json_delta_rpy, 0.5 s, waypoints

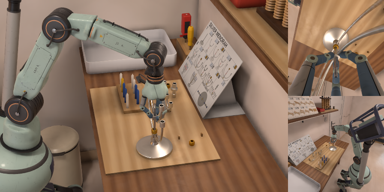R 431 -192 170, 0 0 -100, 100 -6 0, 18, tips 0 -14 145, 15 10 146, -16 9 147. Base. Camera 27 -1601 1201, 21 81 -54, 97 -25 0

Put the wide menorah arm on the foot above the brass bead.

{"arm": {"position": {"x": 0.3, "y": 0.0, "z": -36.7}, "grip": 0.02, "thumb": {"thumb_x": 0.0, "thumb_y": 17.7, "thumb_z": -10.1}, "index": {"index_x": -26.3, "index_y": -12.8, "index_z": -17.6}, "middle": {"middle_x": 29.0, "middle_y": -13.2, "middle_z": -19.0}}}
